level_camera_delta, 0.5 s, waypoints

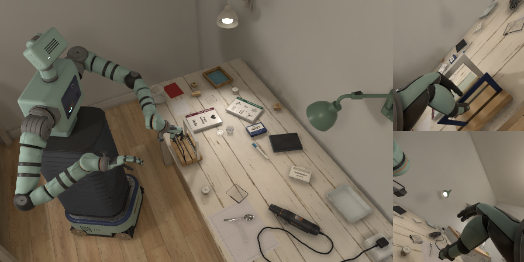R -334 1190 900, 77 64 4, 64 -76 -13, 73, tips 13 -3 104, 18 82 105, 3 82 106. L -173 1332 1161, 3 100 1, -92 3 -39, 9, tips 12 -24 105, 13 -55 105, 5 -36 62. Base. Camera 1462, -4 74 67, 100 6 0

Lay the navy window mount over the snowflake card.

R500500500500500500501t499500501i500500500m500500500 L500500500500500500491t500491500i500508500m500500500 B500500500
